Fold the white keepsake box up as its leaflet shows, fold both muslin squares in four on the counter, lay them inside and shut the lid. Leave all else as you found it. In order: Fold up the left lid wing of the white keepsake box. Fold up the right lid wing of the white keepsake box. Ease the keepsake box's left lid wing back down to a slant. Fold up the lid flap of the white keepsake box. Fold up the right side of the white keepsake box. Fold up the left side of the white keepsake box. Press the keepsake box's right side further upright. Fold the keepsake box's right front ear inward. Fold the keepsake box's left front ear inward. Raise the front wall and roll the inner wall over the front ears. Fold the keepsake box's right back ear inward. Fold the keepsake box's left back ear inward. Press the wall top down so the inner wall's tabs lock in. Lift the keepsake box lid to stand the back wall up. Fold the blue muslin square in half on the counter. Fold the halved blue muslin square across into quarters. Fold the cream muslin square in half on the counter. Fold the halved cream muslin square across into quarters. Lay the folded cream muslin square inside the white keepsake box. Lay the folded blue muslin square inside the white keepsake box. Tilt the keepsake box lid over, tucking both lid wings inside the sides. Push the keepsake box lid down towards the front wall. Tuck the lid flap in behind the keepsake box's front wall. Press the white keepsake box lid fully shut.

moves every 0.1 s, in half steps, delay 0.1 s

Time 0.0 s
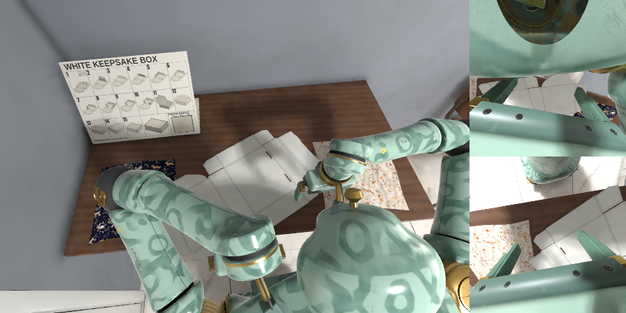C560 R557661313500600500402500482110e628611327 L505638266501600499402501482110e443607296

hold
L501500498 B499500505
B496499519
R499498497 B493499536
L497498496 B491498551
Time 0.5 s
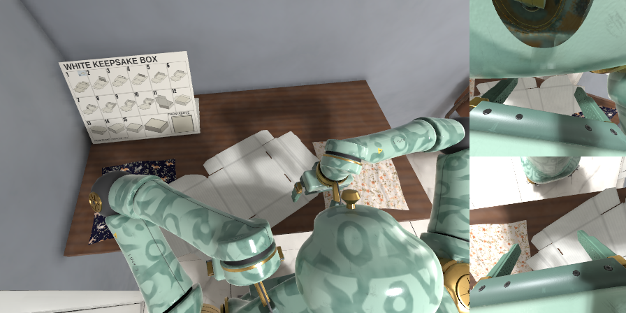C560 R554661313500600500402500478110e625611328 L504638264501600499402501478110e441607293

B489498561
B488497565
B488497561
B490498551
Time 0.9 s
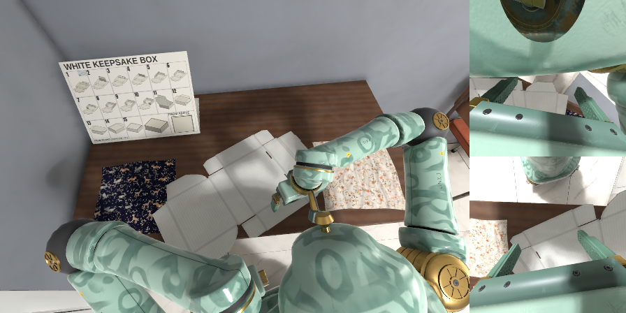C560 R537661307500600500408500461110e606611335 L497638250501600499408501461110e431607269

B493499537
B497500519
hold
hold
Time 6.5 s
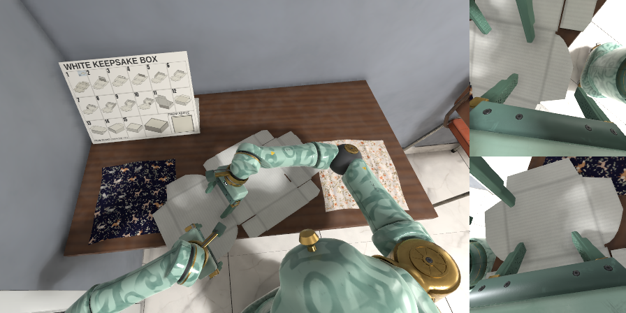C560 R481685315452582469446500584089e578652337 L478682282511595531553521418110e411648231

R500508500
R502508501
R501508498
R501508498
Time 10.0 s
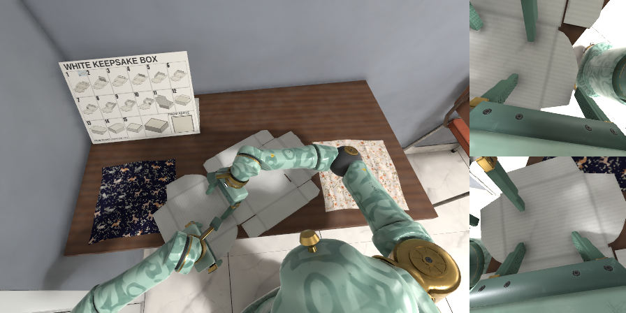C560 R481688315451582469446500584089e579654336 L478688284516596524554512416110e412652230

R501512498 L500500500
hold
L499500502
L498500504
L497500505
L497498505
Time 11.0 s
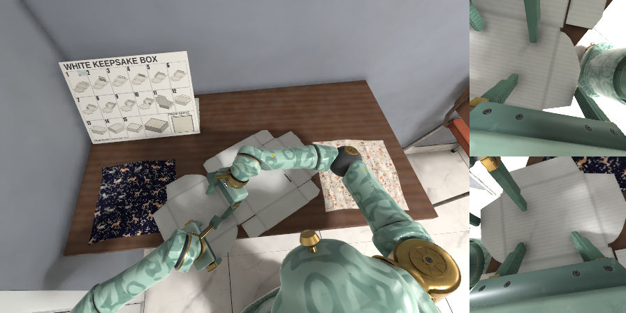C560 R481688315451582469446500584089e579654336 L477688285516596524554512416110e412652230

hold
hold
hold
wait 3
L500504500
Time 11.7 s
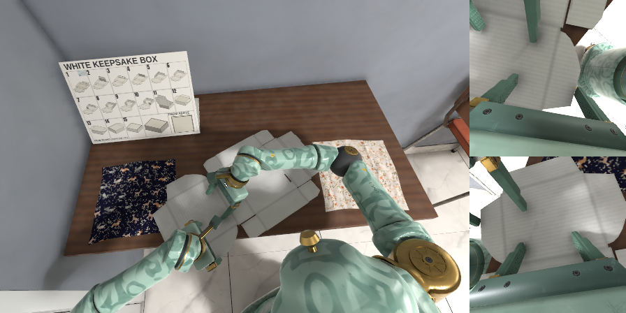C560 R481688315451582469446500584089e579654336 L477688285516596524554512416110e412652230

L500506500
hold
L500502500
hold
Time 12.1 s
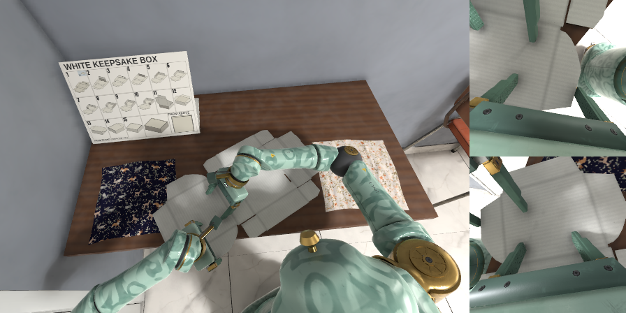C560 R481688315451582469446500584089e579654336 L477689285516596524554512416110e412653230

hold
hold
L499500502
hold
L499498502
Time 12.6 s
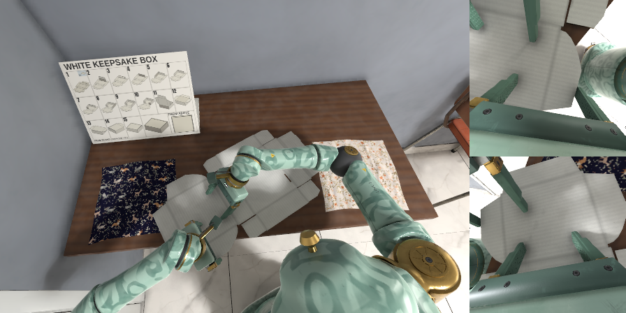C560 R481688315451582469446500584089e579654336 L477690286516596524554512416110e412653230

L496498503
L496498503
R501512498 L496496503
L498494504
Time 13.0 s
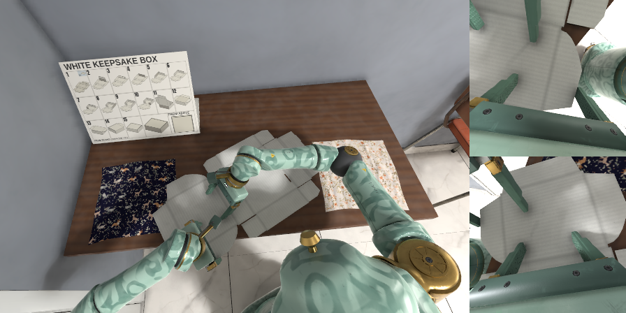C560 R481688315451582469446500584089e579654336 L477689286516596524554512416110e412653230

L498492504
L498492504
L498490504
L498490504
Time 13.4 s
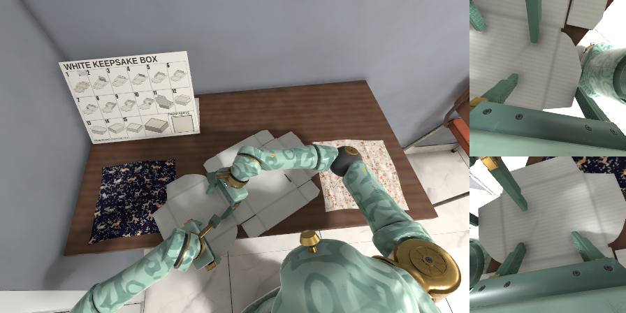C560 R481688315451582469446500584089e579654336 L477688286516596523554511416110e412652230

L498488504
L498488504
L497488505
L497486505
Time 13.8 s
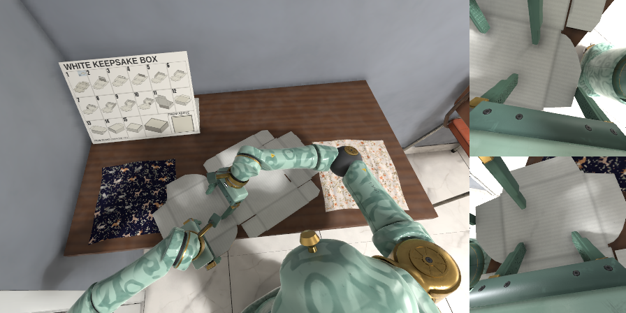C560 R481688315451582469446500584089e579654336 L477686286516596523553512416110e412651231

L496486504
L496490504
hold
hold
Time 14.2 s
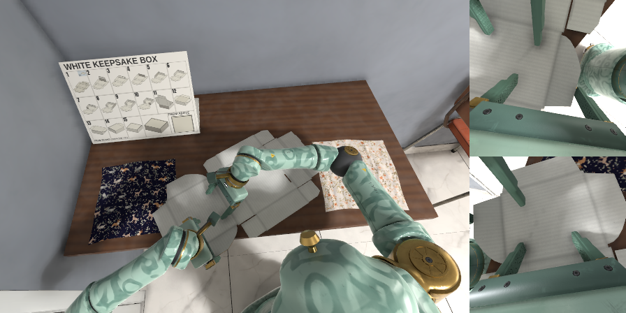C560 R481688315451582469446500584089e579654336 L476684286516596524554512416110e412650231

L499498502
hold
L497494505
L496490507501500503500
L495486511
L493486514502498501500
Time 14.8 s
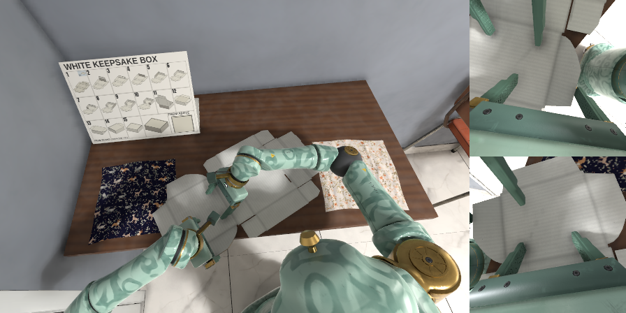C560 R481688315451582469446500584089e579654336 L476683287515596523553512416110e412649232

L489486517
L488486521
L489488522
L488490523
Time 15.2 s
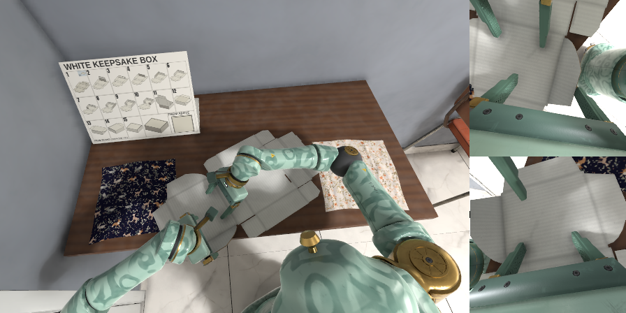C560 R481688315451582470447499585089e579654336 L475680288516596523554511416110e412647233

L487492522
L487494522
L488496521
L488498521
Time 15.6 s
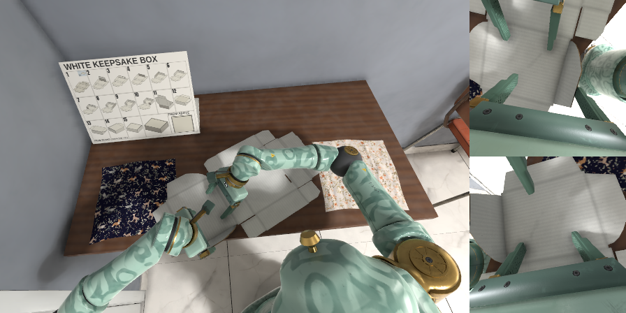C560 R481688315451582470447499585089e579654336 L473678292516596523554511416110e412646234

L488498521
L488498521
L488498519
L487500518
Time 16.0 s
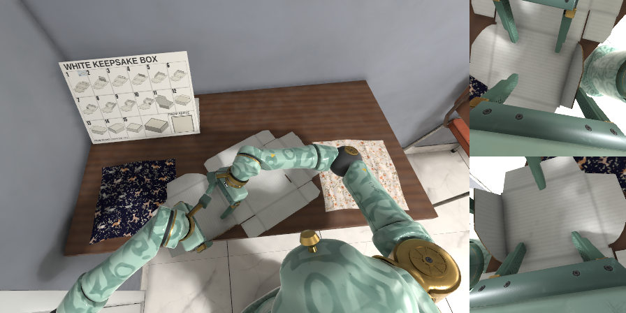C560 R481688315451582469447499584089e579654336 L471677296516596524554512417110e412645235

L487502518
L487504518
L490504515
L492504512
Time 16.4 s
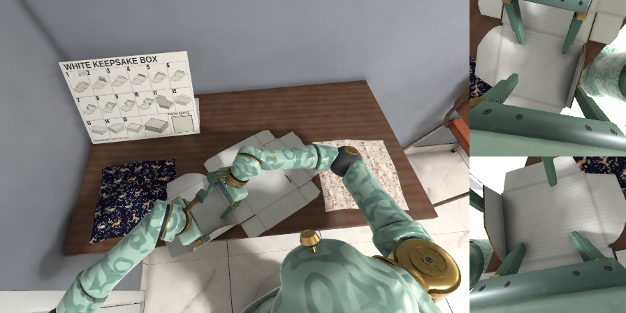C560 R481688315451582469447499584089e579654336 L469678299516596524554512417110e412645235

hold
hold
hold
L501502498
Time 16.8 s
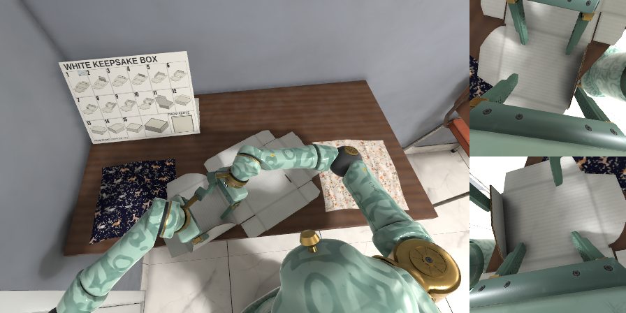C560 R481688315451582469447499584089e579654336 L468678300515596524554512417110e412645236

L503502495
L505502489
L507502486
L509502482501502503500
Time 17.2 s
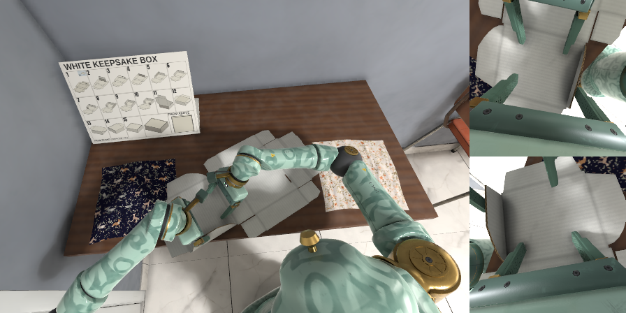C560 R481688315451582469446499584089e579654336 L469678298515596524554512417110e412645235

L511502483
L511504483
L511504483
L509504487
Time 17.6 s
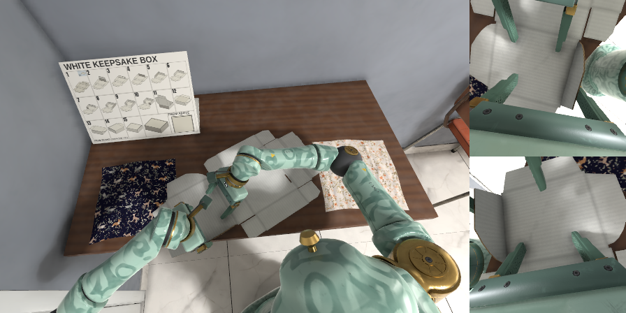C560 R481688315451582469446499584089e579654336 L471679295514596524553513416110e412645234

L506504492
L503502495
hold
hold
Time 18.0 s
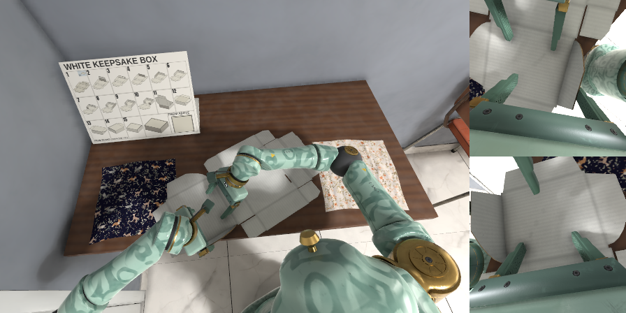C560 R481688315451582469446499584089e579654336 L472679293514596524553513416110e412646234

hold
L498498504
L496496507
L492492512
L490492515
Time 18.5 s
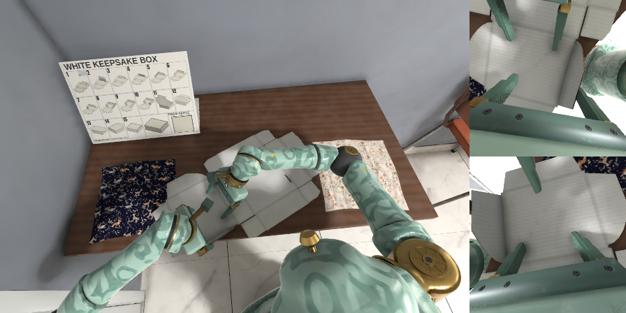C560 R481688315451582469446499584089e579654336 L472679294514596524553513416110e412645234

L489492517
L489494517
L488496516
L487500518
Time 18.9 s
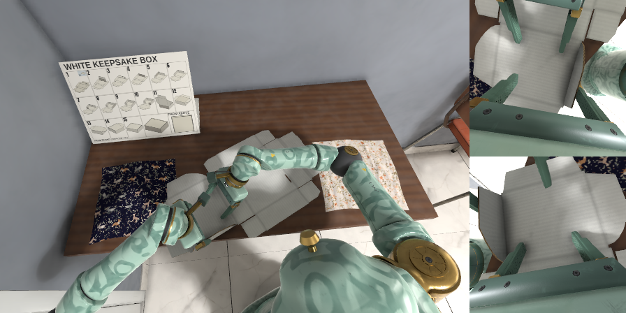C560 R481688315451582469446499584089e579654336 L469678297514596524553513416110e412644235

L488502519
L488504519
L488508519
L489510517
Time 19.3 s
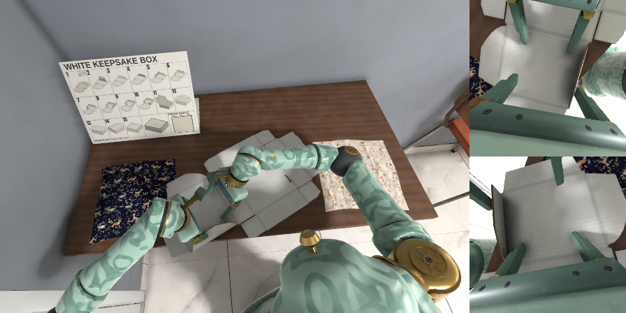C560 R481688315451582469446499584089e579654336 L467678301515596524553513416110e412644236

L490512515
L490512515
L494512513
L496510509
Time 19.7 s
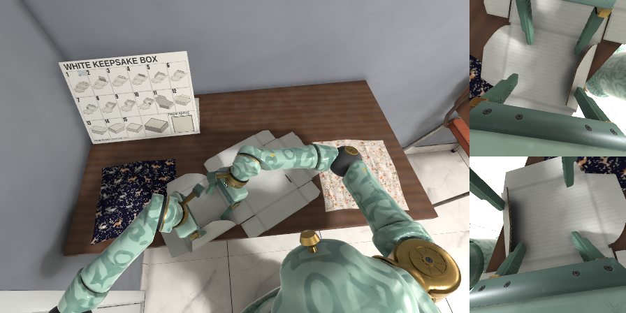C560 R481688315451582469446499584089e579654336 L465680304515596524553513416110e413645236

L497506505
hold
hold
hold
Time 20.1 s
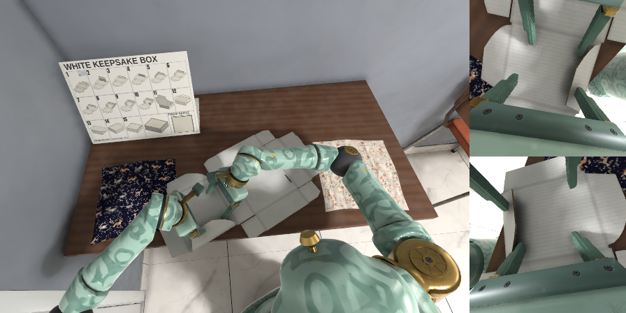C560 R481688315451582469446499584089e579654336 L465681304515596524553513416110e413645236

hold
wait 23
L504494493
L509486487
L514480476
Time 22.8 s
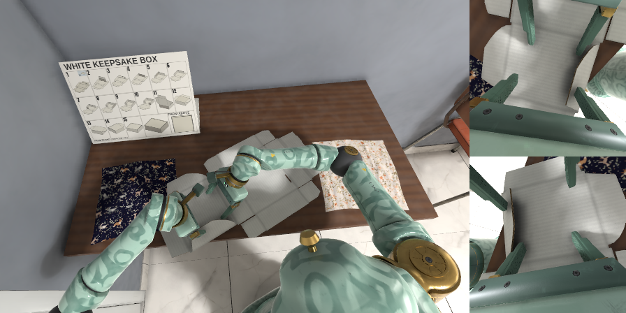C560 R481688315451582469446499584089e579654336 L465680304514596524553513416110e413645236

L520476470501500498500
L520474470496500494500
L515472474490502488500
L508474488489504486500
